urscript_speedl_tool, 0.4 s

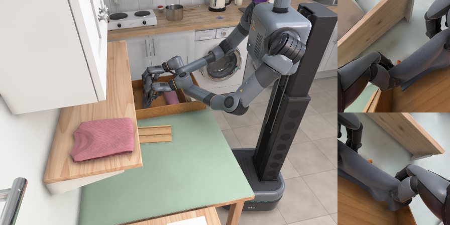R -172 790 1242, -55 83 -12, -81 -56 -15, 5, tips 18 38 122, 25 60 124, 6 58 124, -14 43 57. L -140 790 1081, -56 83 -7, 81 56 16, 9, tips 16 -36 122, 25 -61 124, 6 -63 124, -14 -43 57. Base. Camera 1699, -3 64 77, 100 5 0

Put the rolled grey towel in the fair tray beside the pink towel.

speedl(in_tool([-0.001, -0.026, 0.005, 0.04, 0.01, -0.01]), a=5) # right
rq_move(255) # right
set_thumb([0.000, 0.000, 0.000]) # right
set_index([0.000, 0.000, 0.000]) # right
set_middle([0.000, 0.000, 0.000]) # right
set_ring([0.000, 0.000, 0.000]) # right
speedl(in_tool([0.000, 0.024, 0.005, -0.04, 0.01, 0.00]), a=5) # left
rq_move(255) # left
set_thumb([0.000, 0.000, 0.000]) # left
set_index([0.000, 0.000, 0.000]) # left
set_middle([0.000, 0.000, 0.000]) # left
set_ring([0.000, 0.000, 0.000]) # left
set_base([0.000, 0.000, 0.000])
